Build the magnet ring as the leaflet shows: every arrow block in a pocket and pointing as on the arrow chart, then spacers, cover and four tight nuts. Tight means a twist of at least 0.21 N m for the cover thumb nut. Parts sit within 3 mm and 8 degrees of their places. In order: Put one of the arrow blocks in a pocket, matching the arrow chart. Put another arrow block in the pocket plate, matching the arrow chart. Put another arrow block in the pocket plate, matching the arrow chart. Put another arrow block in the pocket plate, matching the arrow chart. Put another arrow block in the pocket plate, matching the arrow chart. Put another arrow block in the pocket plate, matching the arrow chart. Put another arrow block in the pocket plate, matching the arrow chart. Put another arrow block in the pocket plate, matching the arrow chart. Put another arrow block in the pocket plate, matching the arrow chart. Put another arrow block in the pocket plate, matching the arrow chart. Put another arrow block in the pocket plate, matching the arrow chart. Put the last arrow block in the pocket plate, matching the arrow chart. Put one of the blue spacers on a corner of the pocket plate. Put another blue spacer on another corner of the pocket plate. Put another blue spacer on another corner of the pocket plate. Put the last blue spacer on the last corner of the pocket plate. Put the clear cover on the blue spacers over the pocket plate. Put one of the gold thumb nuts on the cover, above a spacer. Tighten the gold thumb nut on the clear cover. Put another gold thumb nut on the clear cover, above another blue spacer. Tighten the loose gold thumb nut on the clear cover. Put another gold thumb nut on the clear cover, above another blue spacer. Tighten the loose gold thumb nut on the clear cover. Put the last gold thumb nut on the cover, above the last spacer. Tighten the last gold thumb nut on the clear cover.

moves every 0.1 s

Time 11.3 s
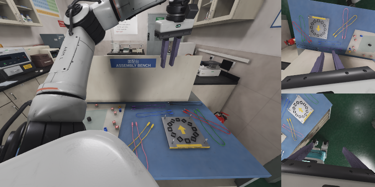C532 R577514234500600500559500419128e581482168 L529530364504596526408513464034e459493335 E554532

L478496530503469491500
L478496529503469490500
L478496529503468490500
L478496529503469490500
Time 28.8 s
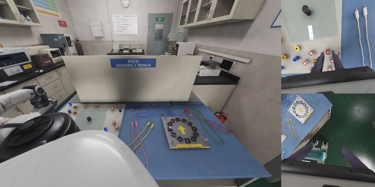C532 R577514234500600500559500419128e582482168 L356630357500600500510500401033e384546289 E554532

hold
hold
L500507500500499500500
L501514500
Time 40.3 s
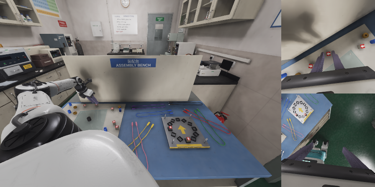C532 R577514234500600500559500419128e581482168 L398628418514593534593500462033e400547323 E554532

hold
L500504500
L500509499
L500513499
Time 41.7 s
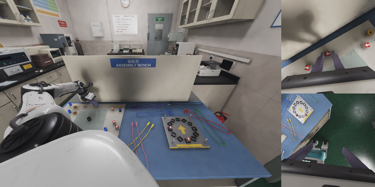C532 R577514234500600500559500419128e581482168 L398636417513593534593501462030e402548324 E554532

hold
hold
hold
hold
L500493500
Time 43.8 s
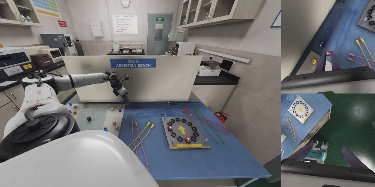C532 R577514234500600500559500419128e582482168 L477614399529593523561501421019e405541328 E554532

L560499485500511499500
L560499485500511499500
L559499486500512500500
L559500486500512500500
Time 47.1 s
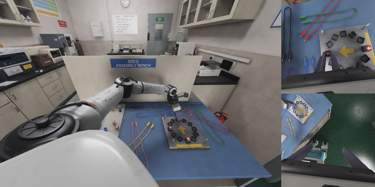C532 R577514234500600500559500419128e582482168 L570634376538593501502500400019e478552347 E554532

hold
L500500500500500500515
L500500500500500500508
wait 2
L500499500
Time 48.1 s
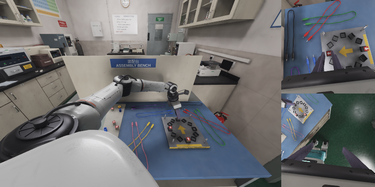C532 R577514234500600500559500419128e582482168 L570628378538593501503500400027e477548348 E554532

L494483527500492501500
L487493533500489501500
L471499529500485501500
L453500520500482501500
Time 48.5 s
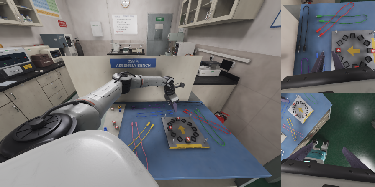C532 R577514234500600500559500419128e581482168 L563623390535593507520500402033e475546349 E554532

L442500509500482501500
L439500502499482501500
L439500498499483502500
L438501496499484502500
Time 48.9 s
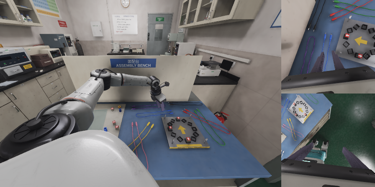C532 R577514234500600500559500419128e582482168 L540623393532594516543500410033e450543350 E554532

L438501495499484501500
L437500495499483501500
L437500496498483502500
L438501496498484502500
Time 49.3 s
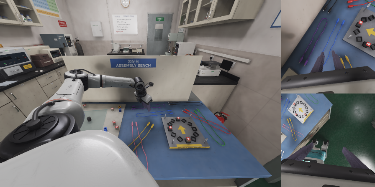C532 R577514234500600500559500419128e582482168 L509623390524594523567500426033e427542343 E554532

L438501495499484501500
L438500495499484501500
L438500495498484501500e463500471
Re499501501 L437501495498483501500e465502469
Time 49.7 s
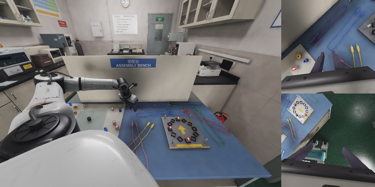C532 R577514234500600500559500419128e582482168 L482623388518595526583500445033e408541331 E554532

L438501495498483501500e469502467
L438500494498484501500e471501466
L438500492499484501500
L438501490499484501500
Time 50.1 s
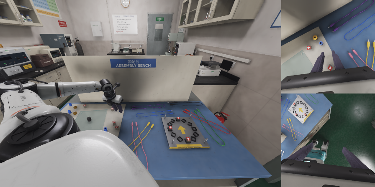C532 R577514234500600500559500419128e582482168 L454623385510595528595500468033e394542315 E554532

L439500490498484501500e480498465
L439500489498483501500e483499466
L439500487499483501500e485498465
L439500486499483501500e488498466
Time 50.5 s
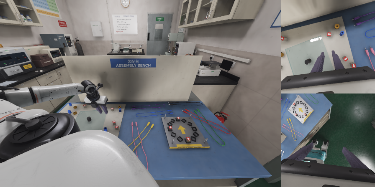C532 R577514234500600500559500419128e582482168 L430623381503596528599500490033e386541299 E554532

L439500486498484500500e490499469
L439501486498484500500e493498472
L439501486499483500500e495498475
L440500485499483500500e496498477
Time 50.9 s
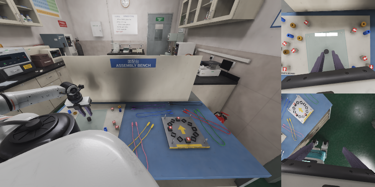C532 R577514234500600500559500419128e582482168 L400623374496597525598499519033e383540286 E554532

L440500485499484501500e497500480
L440500485499484501500e498500485
L440500485498483500500e499501490
L439500485498483500500e499501494
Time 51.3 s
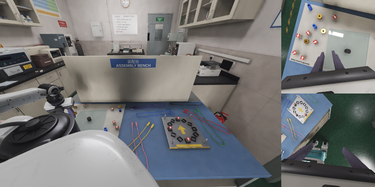C532 R577514234500600500559500419128e582482168 L373623367490597521590500543033e382541279 E554532

L440500485499484500500e500503497
L440500485499484500500e500503502
L441500486499484500500e501505508
L445501487499485500500e502506511
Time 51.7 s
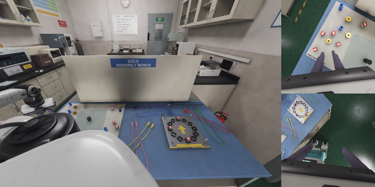C532 R577514234500600500559500420128e581482168 L346623360487598517577500564033e382542280 E554532

L457506489500488500500e501508514
L469511492500491501500e502510511
L483513497
L494513500500499501500
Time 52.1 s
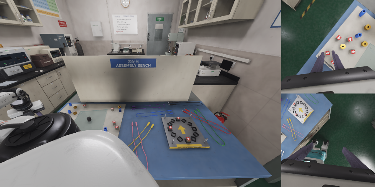C532 R577514234500600500559500419128e582482168 L332627356485598515568499574033e383547285 E554532

L499508500
L500503500
hold
hold
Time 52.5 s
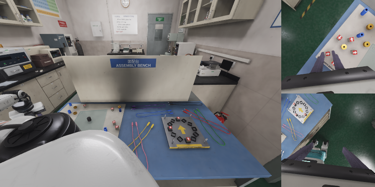C532 R577514234500600500559500419128e582482168 L332630356485598514568500574033e383548286 E554532

L500506498500499500500
L500513496
L500516498
L500514499
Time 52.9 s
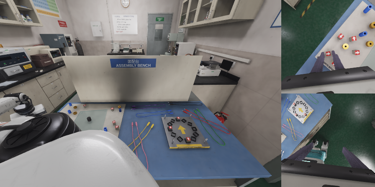C532 R577514234500600500559500419128e582482168 L332634355485598514567500574033e383550286 E554532

L500508500
hold
hold
L500500500500500500467
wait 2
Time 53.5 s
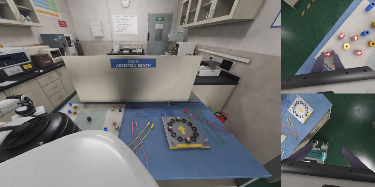C532 R577514234500600500559500419128e582482168 L332636355485598514567499574033e384551286 E554532

hold
hold
hold
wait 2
L500491500
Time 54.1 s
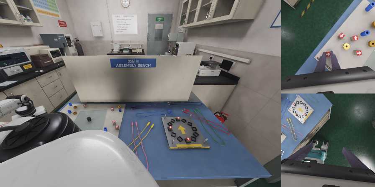C532 R577514234500600500559500419128e582482168 L332636355485598514567499574019e384551286 E554532

L501482500
L508470502500502500500
L518464506500505500500
L534472512500509500500e498482488
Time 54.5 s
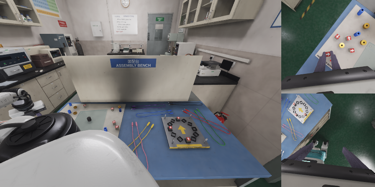C532 R577514234500600500559500419128e582482168 L336625357485598515570500572019e382543283 E554532

L549485516499513500500e499489490
L557495519499516499500e500495495
L560499519500516499500
L561500519500516499500
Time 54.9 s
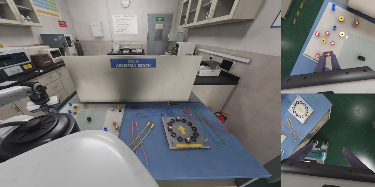C532 R577514234500600500559500419128e582482168 L359621364488598517584501555019e382540280 E554532

L561501519500517499500e501499509
L562501518500517499500e502500514
L563500516500517499500e502500515
L563500511500517499500e503501517
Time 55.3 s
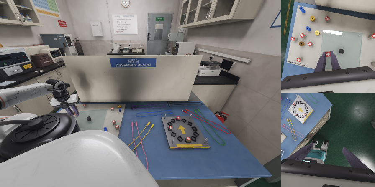C532 R577514234500600500559500420128e581482168 L387621372493598520595501531019e383538286 E554532

L564500508500517499500e503500516
L564500504500517500500e504500518
L564500501500517500500e505500520
L563500497500517499500
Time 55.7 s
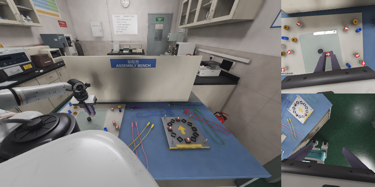C532 R577515234500600500559500419128e582482167 L415622374498598521600501506019e385539294 E554532

L563500495499516499500
L563500494499516499500e510501527
L564500494500517499500e513504530
L564500493500517499500e516505533
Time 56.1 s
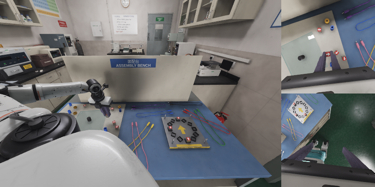C532 R577514234500600500559500419128e582482168 L443621372504598520598500480019e389539306 E554532

L564500493500516500500e520503536
L564500493500516500500e525502539
L563500493500517499500e528504539
L563499494500517499500
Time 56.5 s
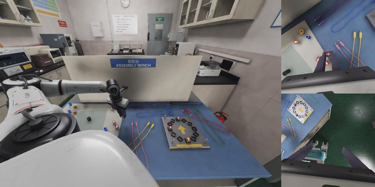C532 R577514234500600500559500419128e581482168 L471621369509598518590500456019e400540323 E554532

L563499494500516499500
L563500493500516500500
L563500493500517500500
L563500493500517499500
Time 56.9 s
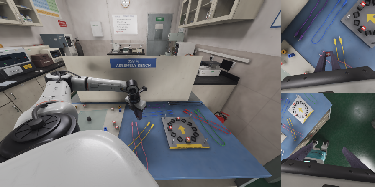C532 R577514234500600500559500419128e581482168 L496621366512598516578500437019e419541339 E554532

L563500493500516499500
L563499493500516499500
L563499493500517499500e553501516
L563500493501517499500e557498512
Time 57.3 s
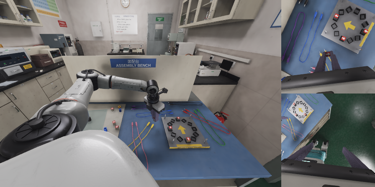C532 R577514234500600500559500419128e581482168 L528621363516598511557500418019e443543349 E554532

L563499493501516499500
L563499493500516499500
L563499493500517499500
L563500493501517499500
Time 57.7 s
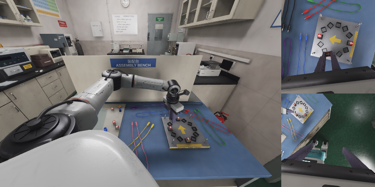C532 R577514234500600500559500419128e581482168 L556621359519598506534499406019e469543350 E554532

L563500493501516499500
L561500493500516499500
L558501494501515499500
L547505496501512499500
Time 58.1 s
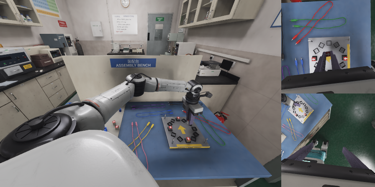C532 R577514234500600500559500419128e581482168 L583621356520598501510499401019e496546341 E554532

L533511497501509499500
L518514500
L506514502501501499500
L500509502
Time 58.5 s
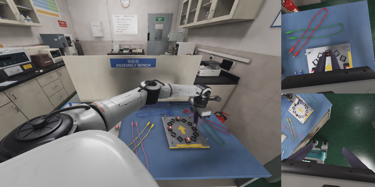C532 R577514234500600500559500419128e581482168 L592627355520598500502500400019e507550333 E554532

L499503501500500500500
hold
hold
L499504500
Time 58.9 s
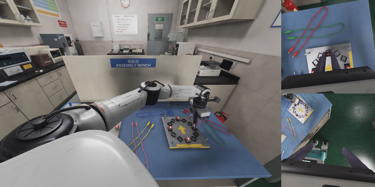C532 R577514234500600500559500419128e581482168 L592628355520598500502500400019e507550333 E554532

L499509500
L500511500
L500510500
L500509499
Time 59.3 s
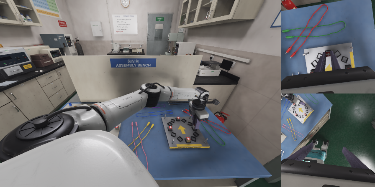C532 R577514234500600500559500419128e581482168 L592632355520598500502500400019e508553332 E554532

L500508500
L500505500
hold
hold
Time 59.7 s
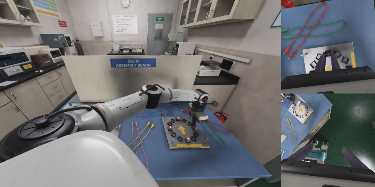C532 R577514234500600500559500419128e581482168 L592634355520598500502500400019e508554332 E554532

L500500500500500499514
L500500500500500500508
L499500500500500500500
L500500500
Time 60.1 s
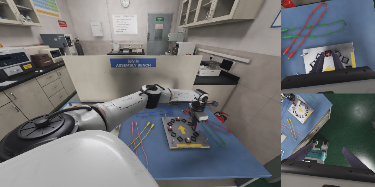C532 R577514234500600500559500419128e581482168 L592634355521598500502500400033e508554332 E554532

hold
hold
L500498500
L500492500
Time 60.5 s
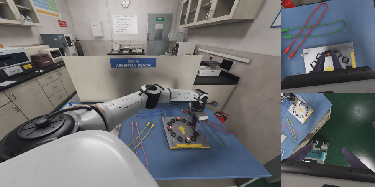C532 R577514234500600500559500419128e581482168 L592634355521598500502500400027e508554332 E554532

L498484500500500500506
L491477501500498500500
L480476504500495501500
L463485508500492502500
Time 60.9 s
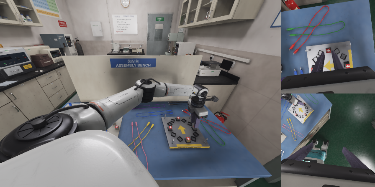C532 R577514234500600500559500419128e581482168 L588625356521598501505500400033e501549338 E554532

L448495511499489502500
L440500513499488502500
L438501512499487503500
L438501512499486503500
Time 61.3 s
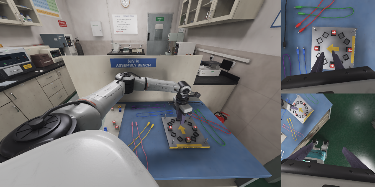C532 R577514234500600500559500419128e582482168 L563624361517598505523501403033e478546348 E554532

L437501512498486503500e448492509
L437501513498487503500
L437501513498487503500
L438501513498487503500
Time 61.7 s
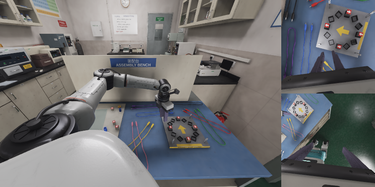C532 R577513234500600500559500419128e581482168 L535623367513599506543500410033e454543350 E554532

L438501515498487503500
L439501517498486503500
L440500518499486502500
L441500520499487502500
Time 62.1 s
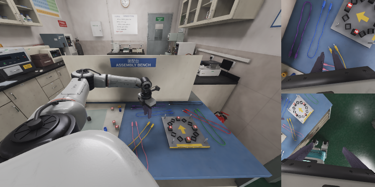C532 R577513234500600500559500419128e581482168 L508623374509599506561500420033e432542346 E554532

L441501523498487502500
L442501524498487503500
L442501525498487503500
L443500526498487502500
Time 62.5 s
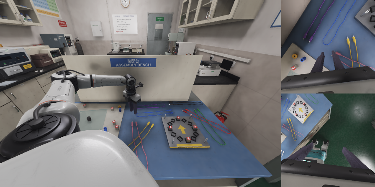C532 R577513234500600500559500419128e581482168 L482624384505600505575500434033e419541339 E554532

L443500527498486502500
L443500526498486502500
L444500526499487501500
L445500525499487501500
